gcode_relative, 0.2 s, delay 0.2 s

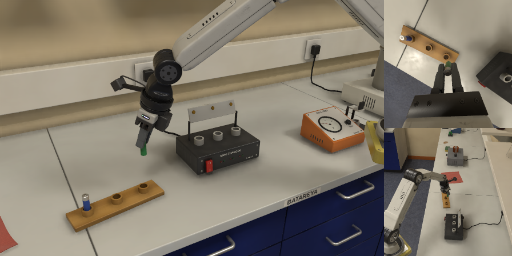R 680 155 1004, 34 -2 -94, -5 -100 1, 13. Camera 374 803 1387, 25 -86 -45, -96 -28 1

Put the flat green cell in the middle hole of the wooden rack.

G91 G1 X12.3 Y20.6 Z-15.9 A-0.1 B0.0 C3.1 S0.0
